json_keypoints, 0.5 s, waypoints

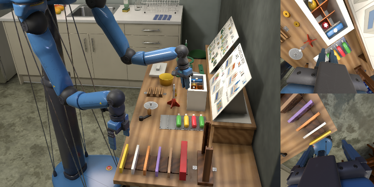R 519 -248 195, 0 0 -100, 0 -100 0, 94. L 580 348 183, 13 9 -99, 92 -37 9, 16. Base. Camera 1141 -1042 1063, -45 72 -53, 86 52 -3
{"right": {"points": [519.2, -248.4, 315.4, 519.1, -191.4, 195.4, 519.1, -305.4, 195.4]}, "left": {"points": [564.6, 337.0, 301.8, 597.0, 340.8, 184.9, 563.5, 354.5, 181.7]}, "base": [0.0, 0.0, 0.000]}

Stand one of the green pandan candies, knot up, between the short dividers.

{"right": {"points": [519.4, -248.1, 315.4, 519.3, -191.1, 195.4, 519.3, -305.1, 195.4]}, "left": {"points": [569.6, 288.3, 202.7, 587.8, 293.9, 82.9, 553.5, 281.9, 82.6]}, "base": [0.1, -0.1, 0.000]}
